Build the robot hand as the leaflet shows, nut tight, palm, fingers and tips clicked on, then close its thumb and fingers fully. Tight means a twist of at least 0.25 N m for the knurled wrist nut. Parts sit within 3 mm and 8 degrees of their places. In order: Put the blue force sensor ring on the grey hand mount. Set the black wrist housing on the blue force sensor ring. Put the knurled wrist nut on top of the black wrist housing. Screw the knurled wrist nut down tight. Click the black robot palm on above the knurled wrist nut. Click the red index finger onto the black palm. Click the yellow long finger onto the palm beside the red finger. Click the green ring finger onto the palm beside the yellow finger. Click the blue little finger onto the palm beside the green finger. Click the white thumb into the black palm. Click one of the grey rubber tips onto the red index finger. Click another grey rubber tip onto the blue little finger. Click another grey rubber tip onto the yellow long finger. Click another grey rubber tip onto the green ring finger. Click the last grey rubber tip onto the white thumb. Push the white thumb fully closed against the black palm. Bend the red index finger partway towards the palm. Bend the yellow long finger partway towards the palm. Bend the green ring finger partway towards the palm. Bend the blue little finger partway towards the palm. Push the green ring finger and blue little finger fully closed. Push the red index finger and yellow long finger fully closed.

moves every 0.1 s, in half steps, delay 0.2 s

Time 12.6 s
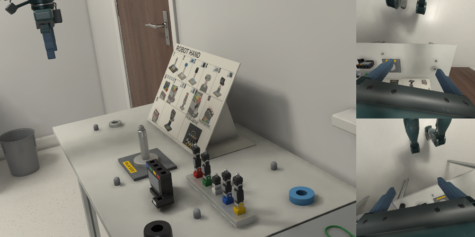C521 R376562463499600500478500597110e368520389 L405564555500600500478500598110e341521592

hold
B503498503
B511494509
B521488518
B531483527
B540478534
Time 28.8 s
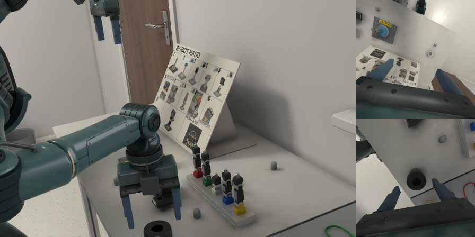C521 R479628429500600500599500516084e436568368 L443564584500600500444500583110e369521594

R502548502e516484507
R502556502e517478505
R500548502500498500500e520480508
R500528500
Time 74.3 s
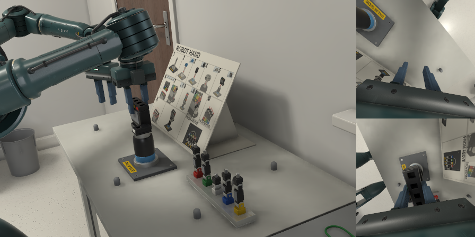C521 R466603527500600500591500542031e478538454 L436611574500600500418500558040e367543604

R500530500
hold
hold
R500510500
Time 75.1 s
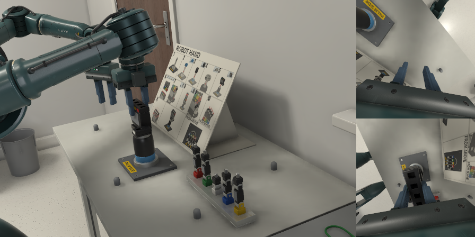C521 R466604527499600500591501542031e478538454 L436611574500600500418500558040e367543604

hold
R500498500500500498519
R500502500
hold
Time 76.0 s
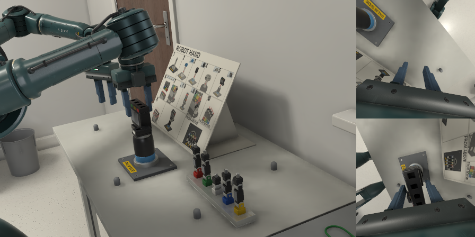C521 R466605528500600500591500542050e478538455 L436611574500600500418500558040e367543604

R500474500
R503448493500500500492
R514438470
R527446443
R539462424
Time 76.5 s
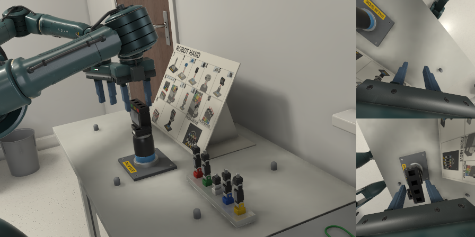C521 R466601527500600500591500542050e478536453 L436611574500600500418500558040e367543604

R550482418e503496416
R562510426
R570534436
R573556450
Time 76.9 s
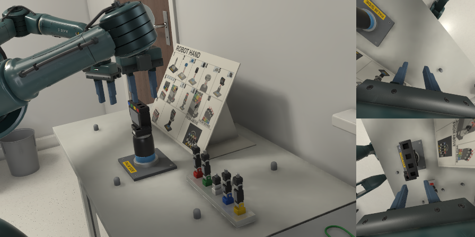C521 R472591515500600500591500542042e478533437 L436611574500600500418500558040e367543604

R571564460
R569566467
R567566469
R556556474
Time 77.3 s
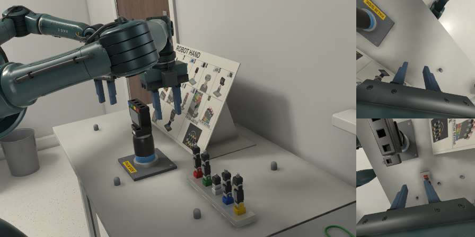C521 R489601501499600500591500542042e479540427 L436611574500600500418500558040e367543604

R541540481
R523520491
hold
R500500500
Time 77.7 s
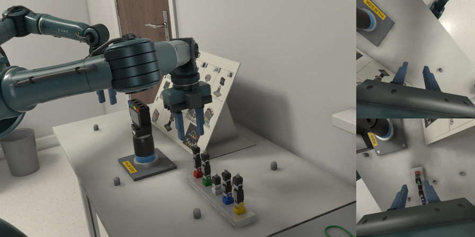C521 R500612496499600500591501542042e480547424 L436611574500600500418500558040e367543604

hold
hold
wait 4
R498518502500500500489
R498540502
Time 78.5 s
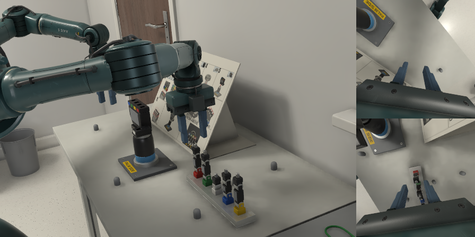C521 R502614495500600500591500542042e480547424 L436611574500600500418500558040e367543604

R498554500e504516511
R500556502e502512510
R500556502e504522509
R498554502e504526511
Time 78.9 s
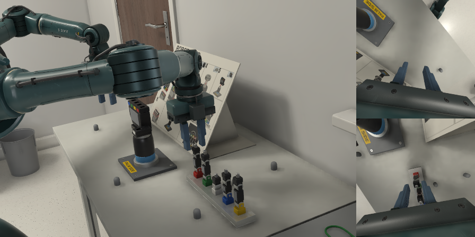C521 R502621495500600500591500542031e481550425 L436611574500600500418500558040e367543604

R498550500e502516510
R500544500e501516506
R500522502
hold
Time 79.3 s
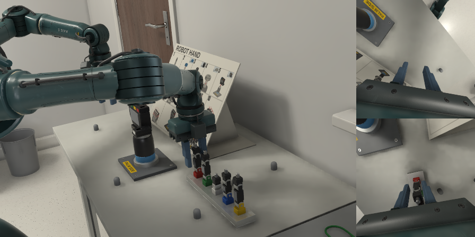C521 R502632496499600500591500542031e482554428 L436611574500600500418500558040e367543604

R500500500
R500498500500502500476
hold
R500500500500500500500
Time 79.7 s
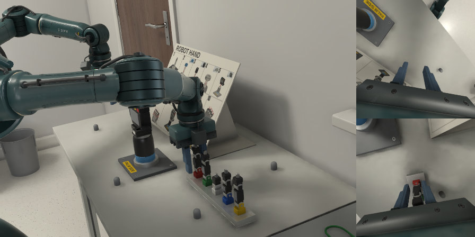C521 R502636496500600500591500542031e482555428 L436611574500600500418500558040e367543604

hold
hold
hold
R498500498500500500492
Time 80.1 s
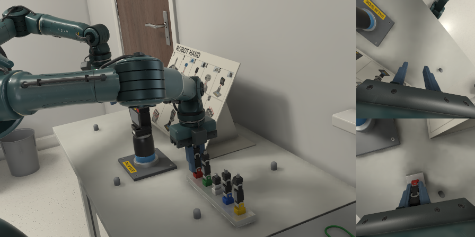C521 R502636496500600500591500541017e482555428 L436611574500600500418500558040e367543604

hold
hold
R498498498
R498492498498500502500
R498468498
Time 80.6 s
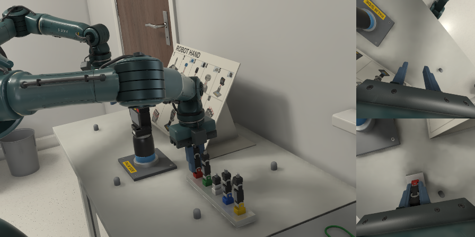C521 R502636496501600501591499541016e482555428 L436611574500600500418500558040e367543604

R498446498
R498436498
R500440500
R500464502
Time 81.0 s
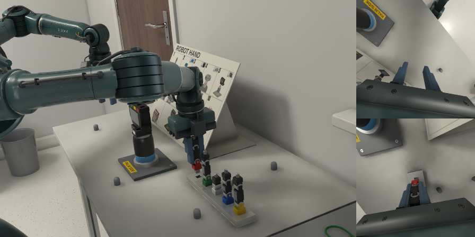C521 R502630496500600500591500542016e481553427 L436611574500600500418500558040e367543604

hold
hold
hold
R500500500
hold
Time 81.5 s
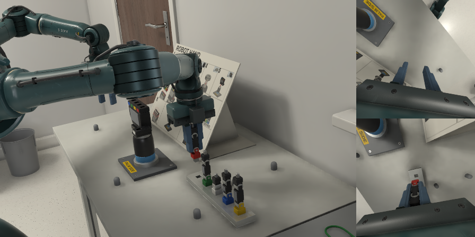C521 R502621496500600500591500542016e481550426 L436611574500600500418500558040e367543604

R495488503
R484466512
R474444520
R465426526
R459418529
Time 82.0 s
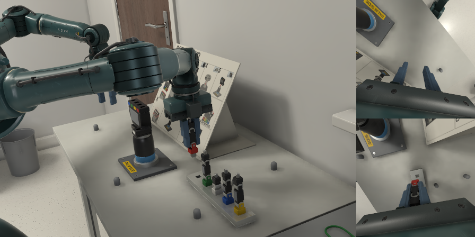C521 R499617498500600500591500542016e481548426 L436611574500600500418500558040e367543604

R458414531e494458520
R458414531e491452524
R458414531
R456416534
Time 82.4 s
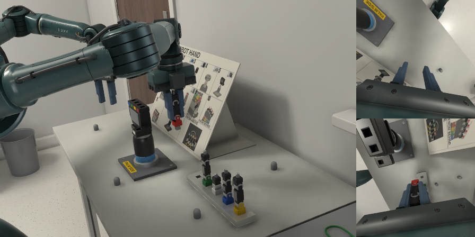C521 R491599504500600500591500542016e480541429 L436611574500600500418500558040e367543604

R454418534
R449430537
R442452543
R444480543
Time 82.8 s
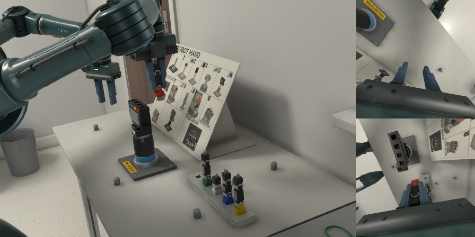C521 R482583510500600500591500542016e478532435 L436611574500600500418500558040e367543604

R454510534
R470520521
R488514509
hold
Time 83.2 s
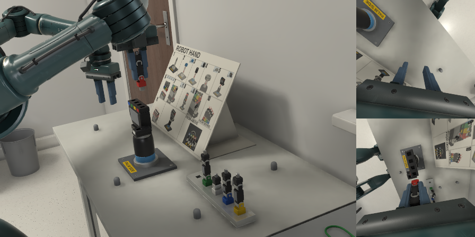C521 R471577519500600499591500542016e476528444 L436611574500600500418500558040e367543604

hold
hold
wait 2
R502520500e502502498
R502540500e505510497
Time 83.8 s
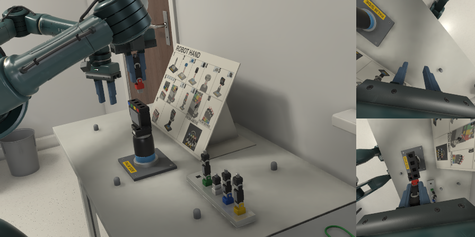C521 R469579520500600500591500542016e476528445 L436611574500600500418500558040e367543604

R500544500e508518498
R498538500502498500500e506514499
R500532500
R500526500
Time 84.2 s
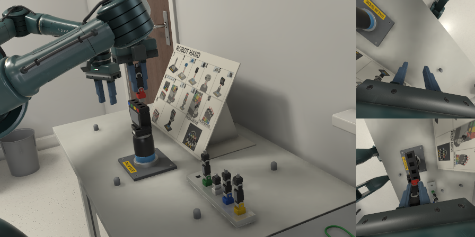C521 R469587520500600500591500542016e477530445 L436611574500600500418500558040e367543604

R500516500
hold
R500500498
hold
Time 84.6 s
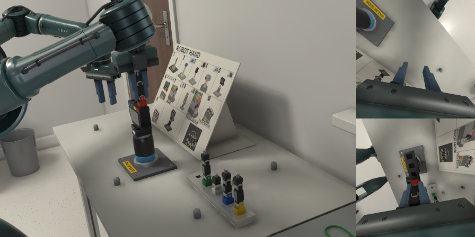C521 R469591520500600501590500543016e478532445 L436611574500600500418500558040e367543604

R500500498498500500500
R500508498
R500516498
R500520498
R500528498
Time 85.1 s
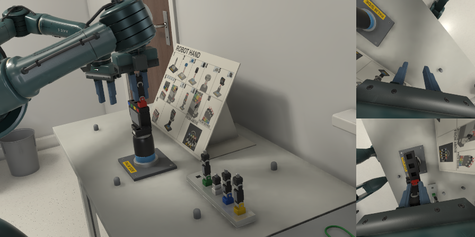C521 R469592520500600501590500543016e478533445 L436611574500600500418500558040e367543604

hold
hold
hold
R499510496
R499496496
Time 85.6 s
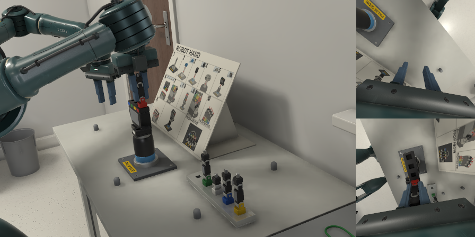C521 R469592520501600501590499543016e478533445 L435611574500600500418500558040e367543604

R499492496
hold
hold
hold
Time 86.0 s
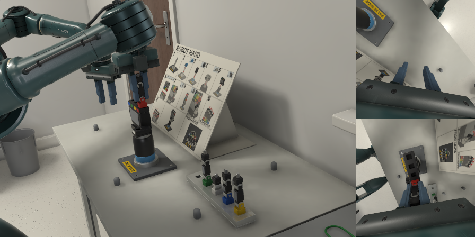C521 R469592520500600500590500543016e478533445 L436611574500600500418500558040e367543604

R499496496500500500526
R499500496
R500502498
hold
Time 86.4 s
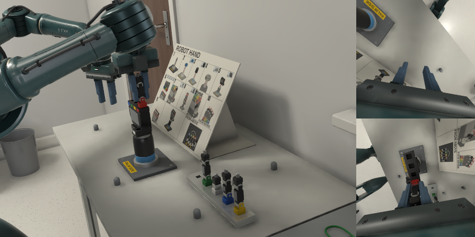C521 R469592520500600500590500543020e478533445 L436611574500600500418500558040e367543604

hold
hold
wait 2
R503478495
R506458489
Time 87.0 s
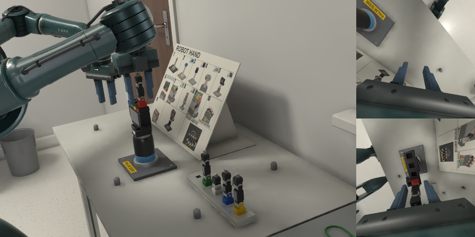C521 R469592520500600500590500543042e478533445 L436611574500600500418500558040e367543604

R508464482
R512484477
R515494472
R520500467
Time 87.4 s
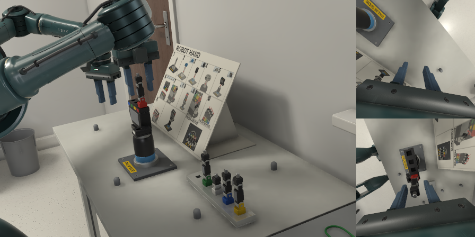C521 R470586517500600501591500543042e477531442 L436611574500600500418500558040e367543604

R532510450
R548522435e501516436
R558530426e498520431
R562532424
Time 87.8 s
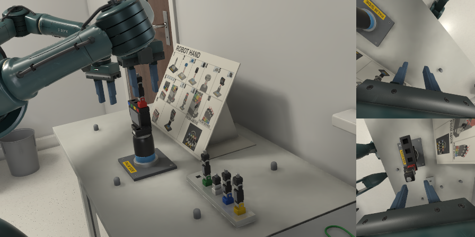C521 R475586510500600501590500543042e478533434 L436611574500600500418500558040e367543604

R562534424498500498500
R562534424
R563534423
R563534421
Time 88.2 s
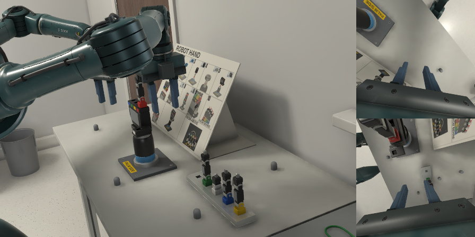C521 R486592495500600501590500543042e477538419 L436611574500600500418500558040e367543604

R563534423e483518448
R562534424
R563534423
R563534423
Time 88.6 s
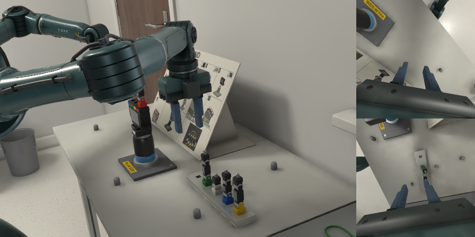C521 R502601476500600500590500543042e474544407 L436611574500600500418500558040e367543604

R562532424
R558532426498500500500
R549526441
R536520456
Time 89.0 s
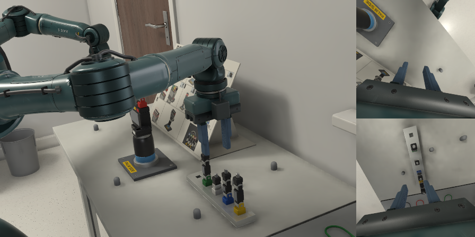C521 R514607462500600501590500543042e471549399 L436611574500600500418500558040e367543604

R519510475
hold
hold
hold
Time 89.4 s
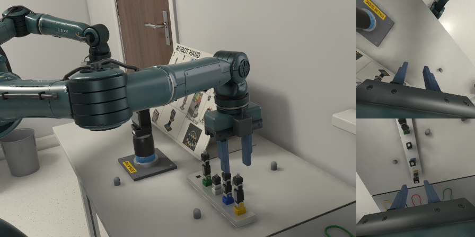C521 R523613450499600500590501543042e470551397 L436611574500600500418500558040e367543604

hold
R500520502500500500489
R500542502
R500556502
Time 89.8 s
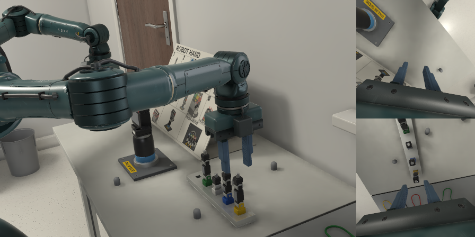C521 R523613450500600500590500543042e470551397 L436611574500600500418500558040e367543604

R498558502
R498560502e506506511
R498560502e506510509
R501552504e504512507
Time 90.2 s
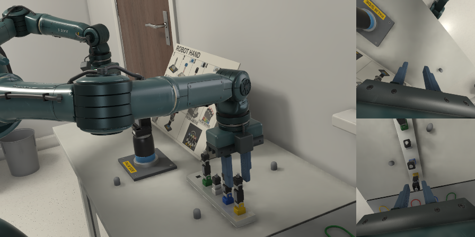C521 R523623450499600500591501542031e471554399 L436611574500600500418500558040e367543604

R498544500500502500500
R498524500
R500508502
hold
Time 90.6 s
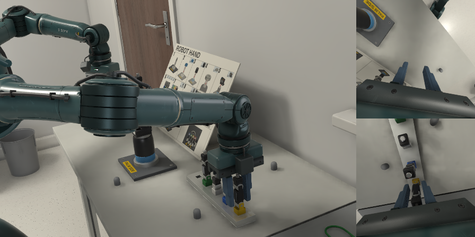C521 R523635451499600500591501542031e473556401 L436611574500600500418500558040e367543604

R500498500500500500476
hold
hold
hold
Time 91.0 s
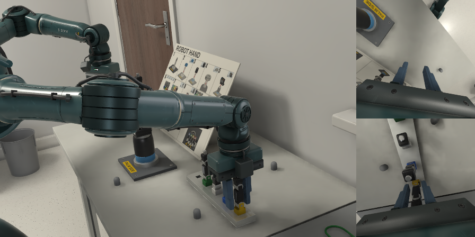C521 R523636451499600500591501542026e473556401 L436611574500600500418500558040e367543604

R500502500500500500500
hold
hold
hold
hold
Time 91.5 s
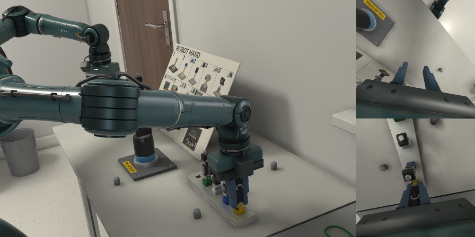C521 R523636451500600500591500542017e473556401 L436611574500600500418500558040e367543604

R498500498
R500498498
R500492500
R500470500
R498446500
R498436500
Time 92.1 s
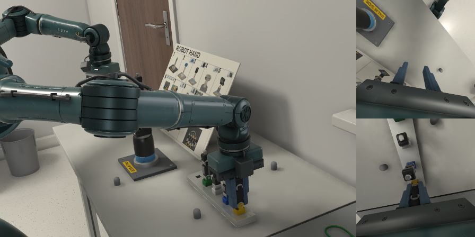C521 R523636451500600500591500542016e473556401 L436611574500600500418500558040e367543604

R500442500
R502464500
hold
hold
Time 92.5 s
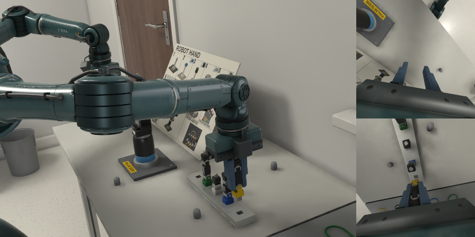C521 R523625451500600500591500542016e471553399 L436611574500600500418500558040e367543604

hold
hold
R500474500
R500446502
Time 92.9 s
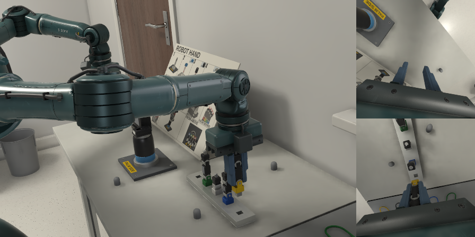C521 R523622451500600500591500542016e471553399 L436611574500600500418500558040e367543604

R499426504
R495422507
R485422526e502470510
R475428546
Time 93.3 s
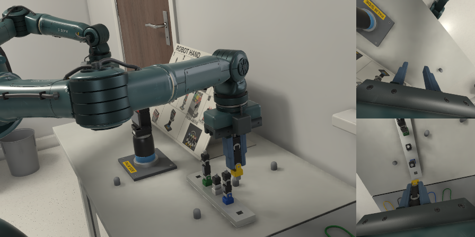C521 R523610451500600500591500542016e471551398 L436611574500600500418500558040e367543604

R464436563
R460442570
R458444572
R457444575
